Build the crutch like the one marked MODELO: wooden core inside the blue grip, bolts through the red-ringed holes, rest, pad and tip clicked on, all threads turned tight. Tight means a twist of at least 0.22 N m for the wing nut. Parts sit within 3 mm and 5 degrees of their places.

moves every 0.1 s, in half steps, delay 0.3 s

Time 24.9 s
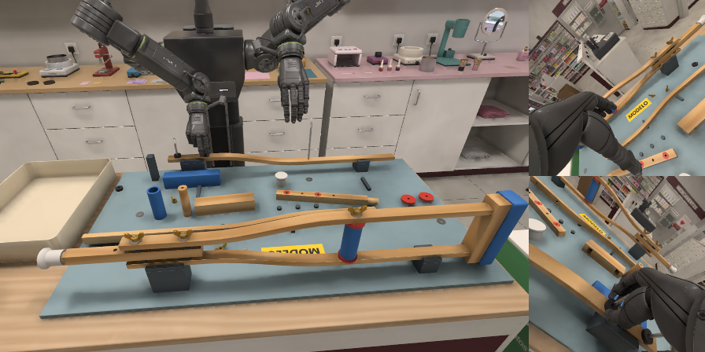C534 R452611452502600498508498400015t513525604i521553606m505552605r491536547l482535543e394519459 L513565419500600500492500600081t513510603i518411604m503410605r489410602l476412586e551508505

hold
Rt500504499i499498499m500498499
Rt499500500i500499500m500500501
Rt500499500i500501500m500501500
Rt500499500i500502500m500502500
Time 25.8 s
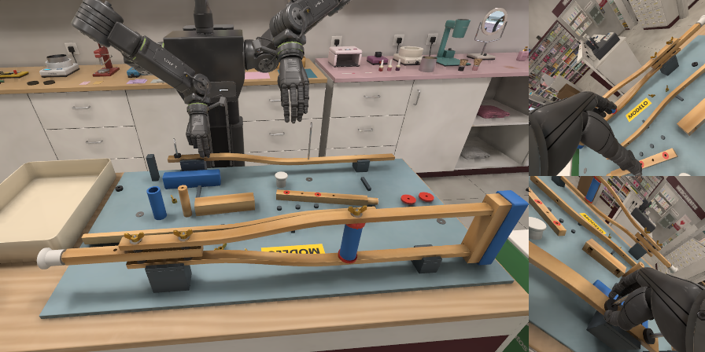C534 R452611452502600498508498400018t513523604i521555606m505553605r491536547l482535543e394520459 L513565419500600500492500600081t513510603i518411604m503410605r489410602l476412586e551508505

Rm500504500r500498506l501498504
Ri499501500l500499502
R499494504m500499500r500500503l501498503
R499488504i500499500r500500502l501499502
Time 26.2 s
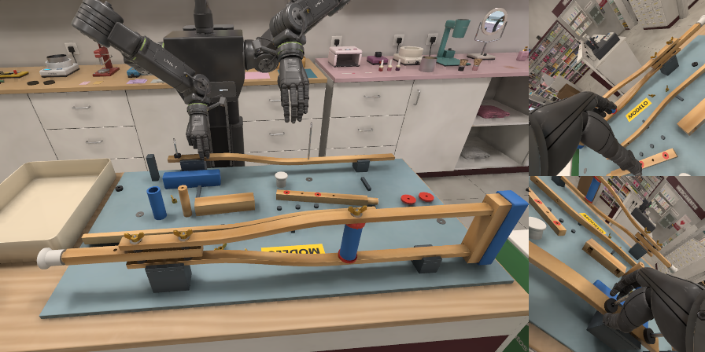C534 R452611452502600498508498400029t513519604i520560605m505561605r491535549l481534545e394520459 L513565419500600500492500600081t513510603i518411604m503410605r489410602l476412586e551508505

R497476501
R497460501r500500502l500500501
R497442501
R499426502e473452533
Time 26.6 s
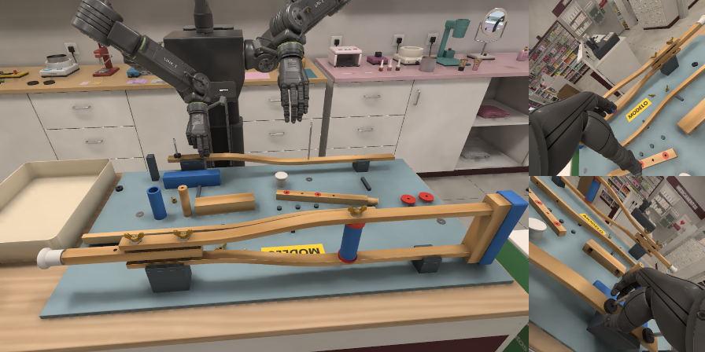C534 R452610452502600498508498400030t513518604i520560605m505561605r491534554l482532549e394519459 L513565419500600500492500600081t513510603i518411604m503410605r489410602l476412586e551508505

R497422501l500501501
R499430502
R499450504
R497472501
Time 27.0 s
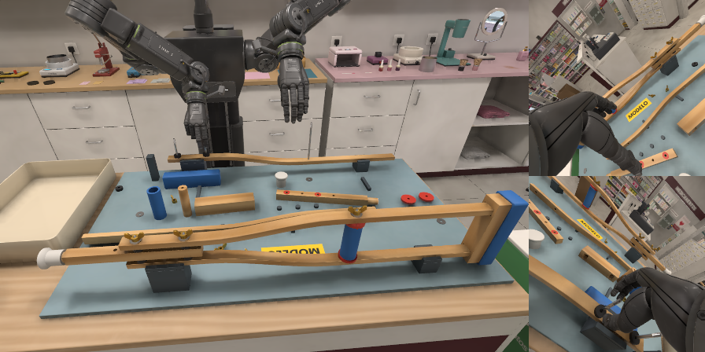C534 R452600452502600498508498400029t513518604i520560605m505560605r491534555l482532549e390514462 L513565419500600500492500600081t513510603i518411604m503410605r489410602l476412586e551508505

R497488501
hold
hold
hold
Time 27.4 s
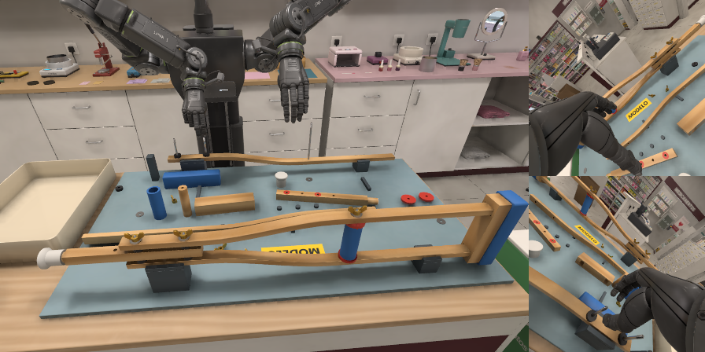C534 R452592452502600498508498400029t513518604i520560605m505560605r491534555l482533550e386508467 L513565419500600500492500600081t513510603i518411604m503410605r489410602l476412586e551508505

Lm500501500
Li498500500m500513500r500507501l500501501
Li497500500m500540488r500532497l501517506
Li496500500m501546471r501553476l505544499
Li497500500m502535461r502546460l506552476
Lm502515469r501523459l504535460
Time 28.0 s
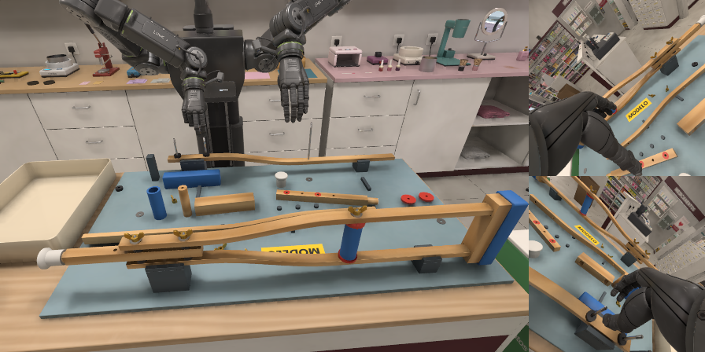C534 R452592452502600498508498400029t513518604i520560605m505560605r491534555l482533550e386508467 L513565419500600500492500600081t513510603i517411604m503419605r489415603l476413586e551508505

Li499500500r501504476l501511469
Lr500500493l500500484
Lr500500498
L504496501500498500500r500500498
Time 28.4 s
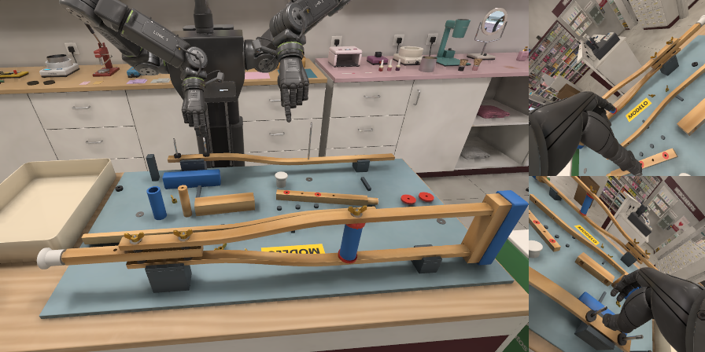C534 R452592452502600498508498400029t513518604i520560605m505560605r491534555l482533550e386508467 L513565419500600500492500600061t513510603i513411604m505463565r491467561l482468559e551508505

L529486496496492501500
L580466491486480503500
L645446489475464506500
L711432498466448511500e563540585
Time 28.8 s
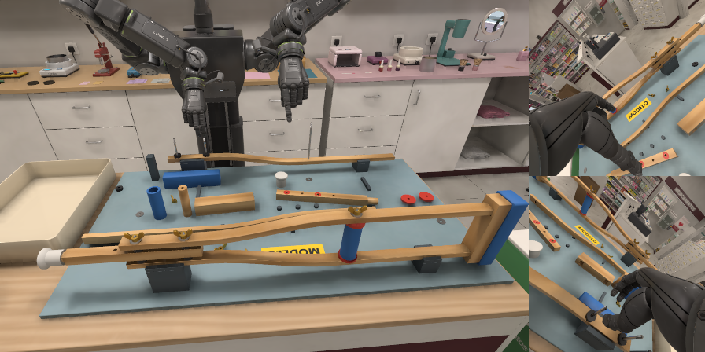C534 R452592452502600498508498400029t513518604i520560605m505560605r491534555l482533550e386508467 L513565419500600500492500600061t513511603i513411604m505463562r491467556l482468551e551508505

L766436518460434515500e574562601
L803460544460424522500e577590609
L813506569463420527500e578624603
L796566580468422531500e567654584
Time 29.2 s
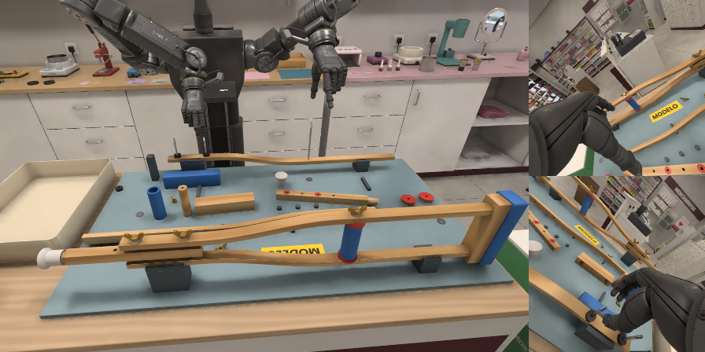C534 R452592452502600498508498400029t513518604i520560605m505560605r491534555l482533550e386508467 L539556416497599486470513595061t513511603i513411604m505463562r491466556l482468550e558512514

L754628575475428533500e553674553
L690678550483438536500e536680517
L619704513491452535500e515678482
L551704478497466531500e498662452
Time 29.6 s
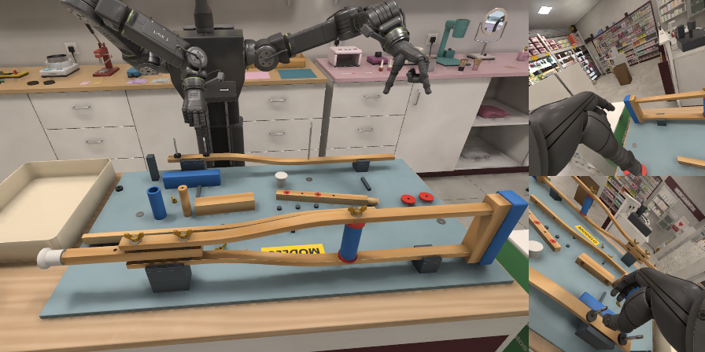C534 R453592452502600498508498400029t513518604i520560605m505560605r491534555l482533550e386508467 L590558426492592462430522568061t513511603i513411604m505463562r491466556l482468550e572531532

L497684450502480524500e485638435
L464650436502490518500e478612426
L451608435502496511500e476582432
L456568450502498507500e479554448
